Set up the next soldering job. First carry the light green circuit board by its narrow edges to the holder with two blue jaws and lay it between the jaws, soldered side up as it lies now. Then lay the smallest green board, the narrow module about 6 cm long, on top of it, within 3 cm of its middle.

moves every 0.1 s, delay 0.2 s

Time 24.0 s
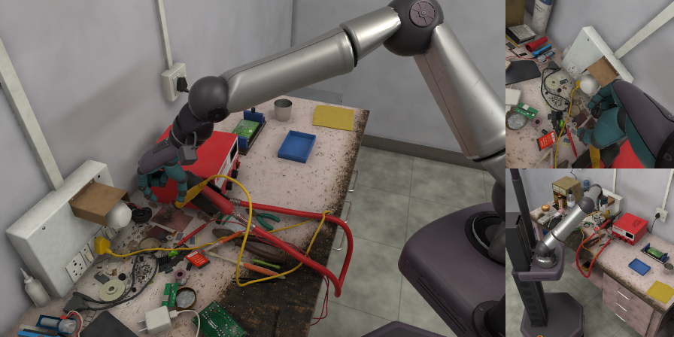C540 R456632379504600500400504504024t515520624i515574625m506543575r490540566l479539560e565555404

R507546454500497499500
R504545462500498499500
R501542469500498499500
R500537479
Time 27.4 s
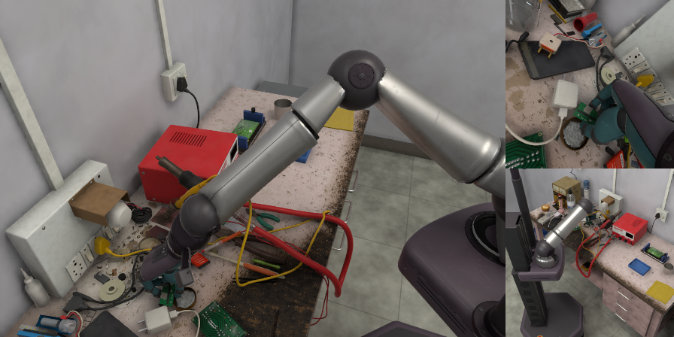C540 R455677357512599499401512499005t516532623i516559624m506544572r490540564l479539558e543573392

Rm500500497r500500497l501501498
Ri500499500m500500497r500500497l501501498
Rm500500497r500500497l500501498
Rt500501500m500500497r500501498l500500498
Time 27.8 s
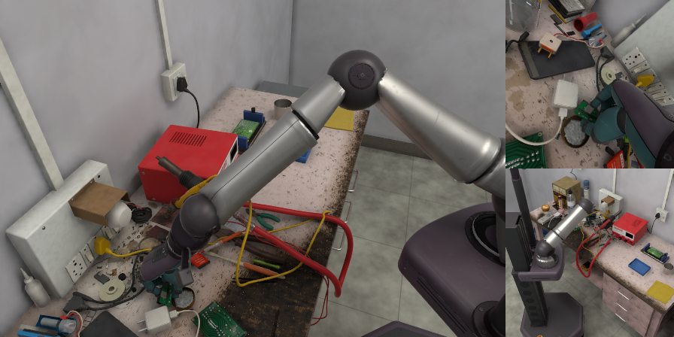C540 R455677357512599499401512499000t516536622i516556623m506544569r490540561l479540555e543573392

Rt500502500m500500497l500501498
R502497500r499501499
R502496500i500499500r499501499
R502495500
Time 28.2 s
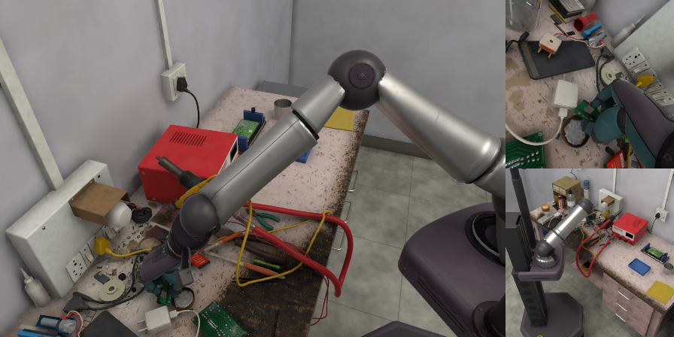C540 R455677357512599499401512499000t516537622i516555623m506544565r490541558l479541553e543573392

R502495499r500501499
R502495499t499501500i500499500
R502495499
R502496500t500502500i500499500
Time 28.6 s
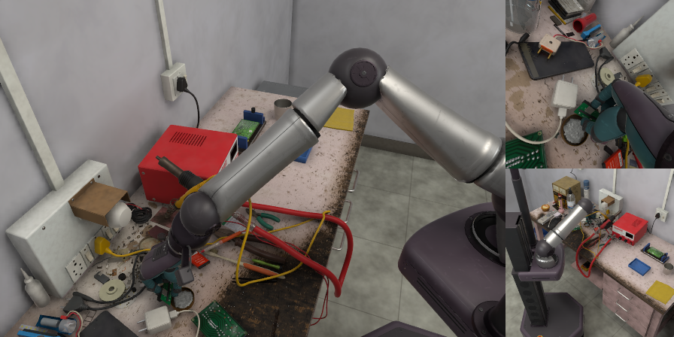C540 R455676357512599499401512499000t516537622i517554624m506544565r490542558l479541552e544573392

R502496500i500498500
R502495500
R502495499t500502500
R502495499i500498499
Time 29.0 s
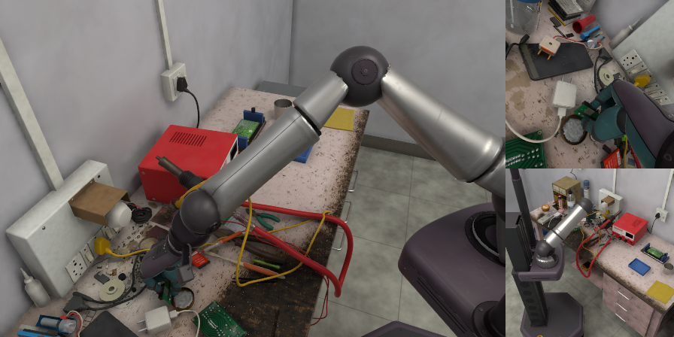C540 R455674357512599499401512499000t516539623i517554624m506544565r490542557l479541552e544572392

R501495499
R501494500t500503499i500497499
R501492500
R501488500
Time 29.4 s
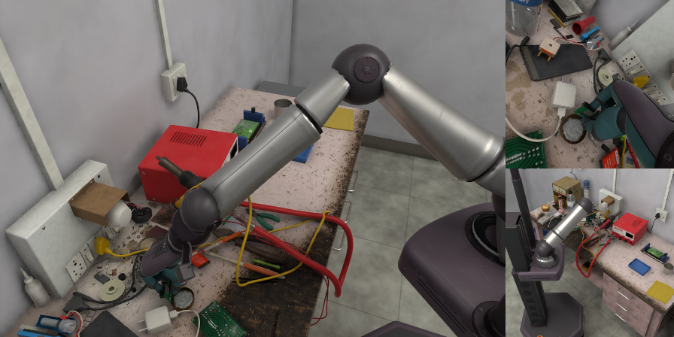C540 R455673357512599499401512499000t516539623i517553624m506544565r490542557l479541552e545571392

R501485499
R501483499
R502484499
R502488500
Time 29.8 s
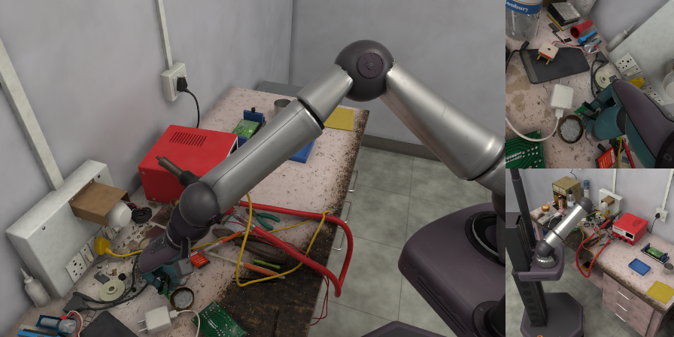C540 R455669357512599499401512499000t516539623i517553624m506544565r490542557l479541552e546570392

hold
R501497500
hold
hold
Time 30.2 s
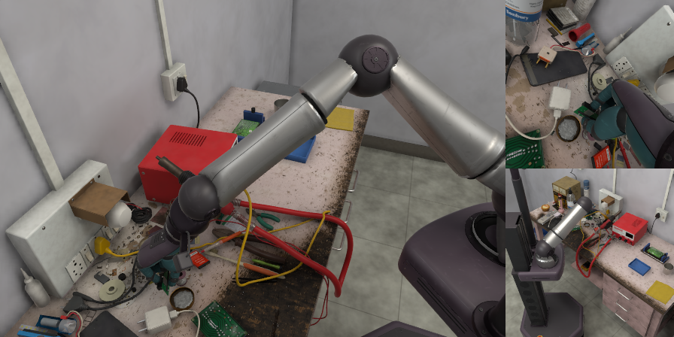C540 R455666357512599500401512499000t516539623i517553624m506544565r490542557l479541552e547568392

R503489501
R505478503
R509467508501501502500
R511461515501502503500
R511456525501503504500e527476513
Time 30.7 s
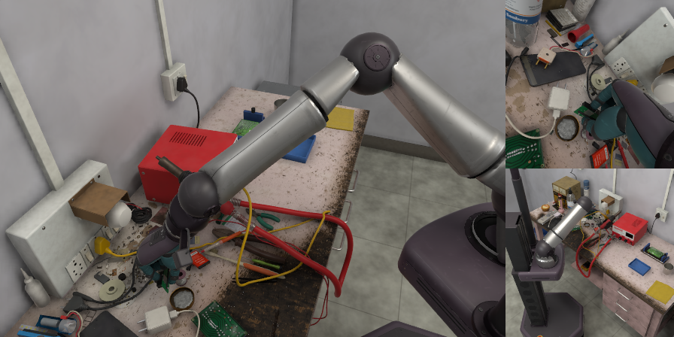C540 R456663357512599499401512499000t516539623i517553624m506544565r490542557l479541552e548566393

R508453535501503504500
R502454544500503504500
R496456551500503503500
R493460556500503503500
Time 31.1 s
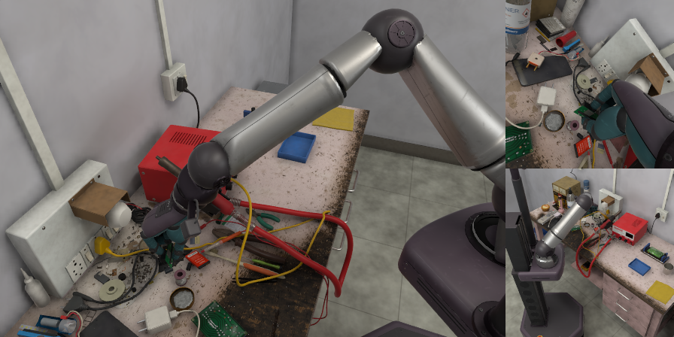C540 R458650364508600500400508502000t516539623i517553624m506544565r490542557l479541552e557558396

R494464560500504502500
R499468562500504502500e518504525
R504473564500505502500e520504526
R510479566500505502500
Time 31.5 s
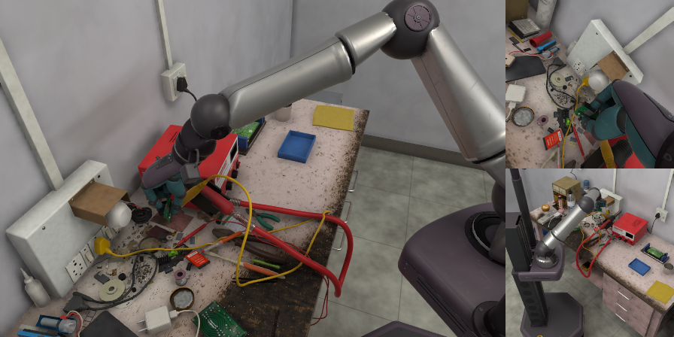C540 R456636382504600500400504506000t516539623i517553624m506544565r490542557l479541552e564556403

R515485567500505502500
R518491567500506501500
R521497567500506499500
R522502566500507498500
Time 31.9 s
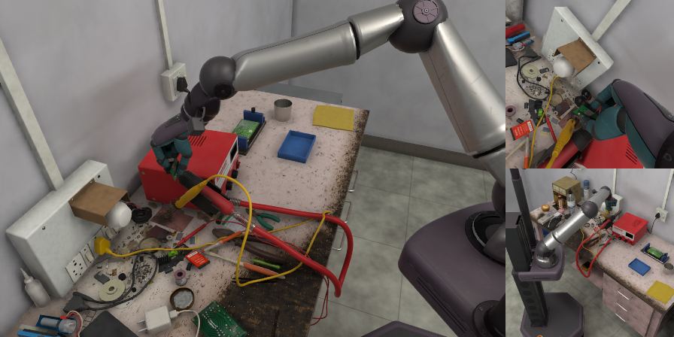C540 R458629404502600500401502511000t516539623i517553624m506544565r490542557l479541552e572557412

R523506566500507498500e516513522
R524509566500507497500
R524510566500508497500
R524510565499508497500
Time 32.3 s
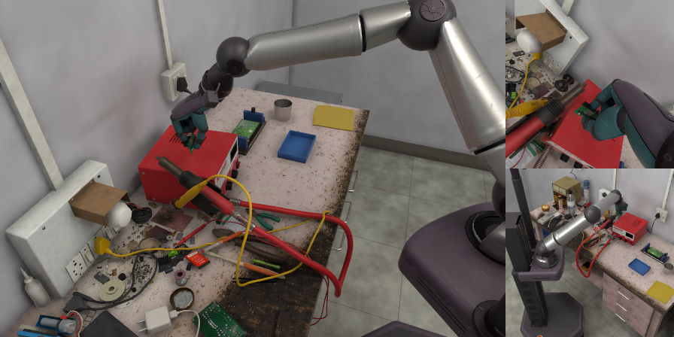C540 R465629426504600499402504519000t516539623i517553624m506544565r490542557l479541552e578559419

R524510565499508497500
R524511566500509497500
R523512566500509497500
R523515565500510498500e501526516
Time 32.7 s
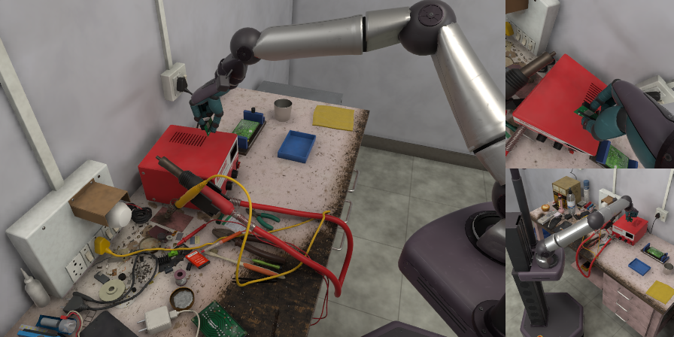C540 R473633448507600498404507527000t516539623i517553624m506544565r490542557l479541552e582564425

R522517564500510498500
R522522563500511499500
R522525562500511499500
R522530559500512499500
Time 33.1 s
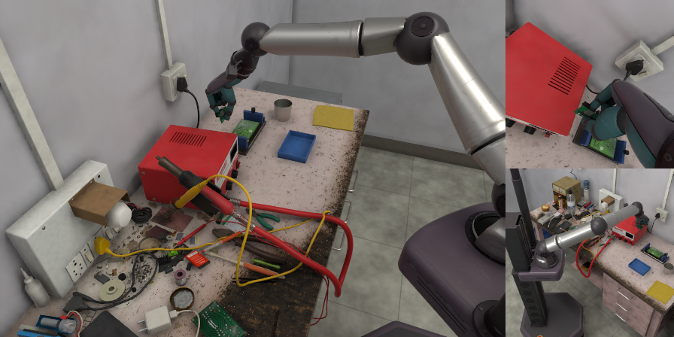C540 R479637467510599497407510536000t516539623i517553624m506544565r490542557l479541552e583572430

R522533557500511499500
R520534552500511499500
R518533546500510499500
R514533535500508500500
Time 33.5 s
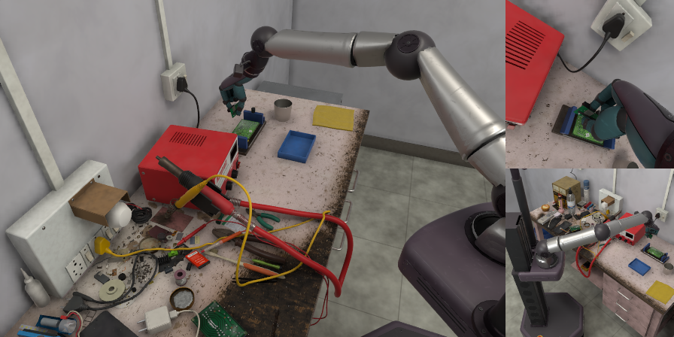C540 R487647490510599494414512549000t516539623i517553624m506544565r490542557l479541552e581582434

R510532524501505500500i500498500
R506530514501503500500
R503527506
R502522502t501503500i501497499
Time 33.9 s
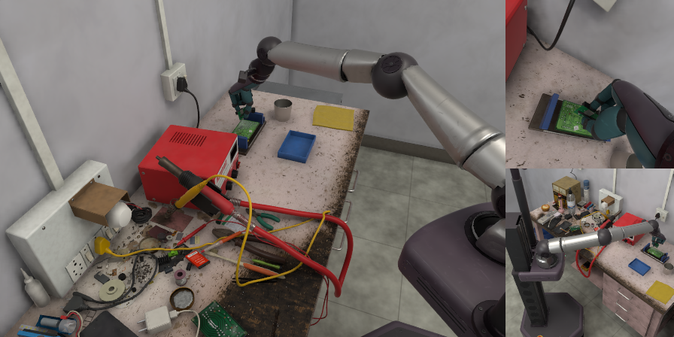C540 R492659503511599493419513557000t516539623i517553624m506544565r490542557l479541552e577594435

R501518500
R501512499t501504499
R501508499i500496499
hold
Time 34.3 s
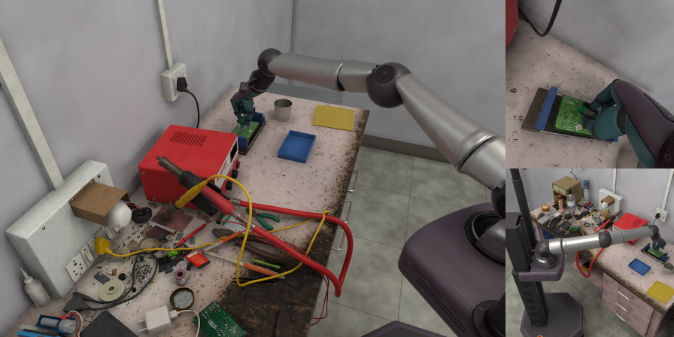C540 R492667505511599493420513558000t516539623i517553625m506544565r490542557l479541552e575599436

R502501499
Rt500504499
hold
hold
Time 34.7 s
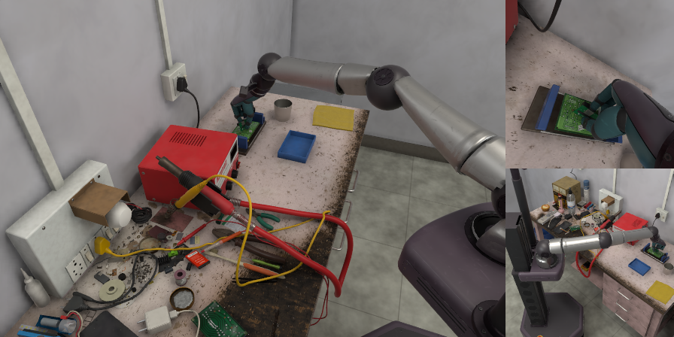C540 R492669505511599493420513558000t516540623i517553625m506544565r490542557l479541552e575600436

Rt501505499
hold
hold
hold
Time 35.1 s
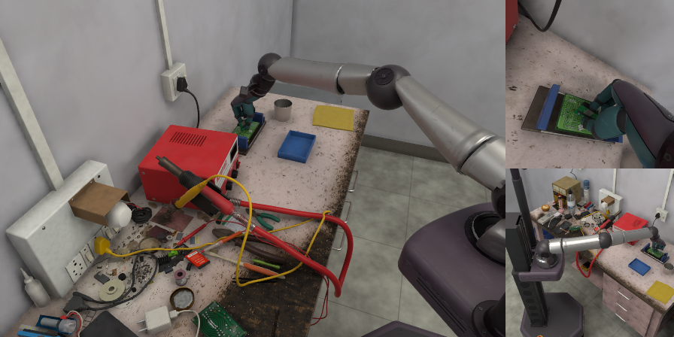C540 R492669505511599493420513558000t516540623i517553625m506544565r490542557l479541552e576600436

Rt500502499i500497499
Rt500499500i500499500
Rt500498500i500502500
Rt500496500i499504500
Rt500489500i499512500m500500502r500500502l500499502
